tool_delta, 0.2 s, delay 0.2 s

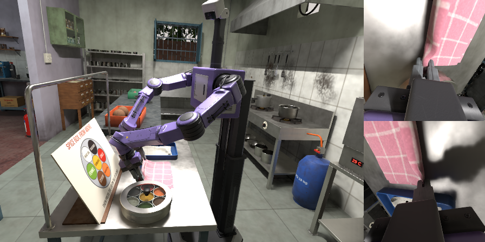R -188 534 1024, 40 91 4, -91 40 -10, 2. L -166 536 818, 41 91 5, 91 -41 9, 12. Base. Camera 573, 2 28 96, 100 -6 0

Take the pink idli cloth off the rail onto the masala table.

R500523504502500500502 L500477503499500500497
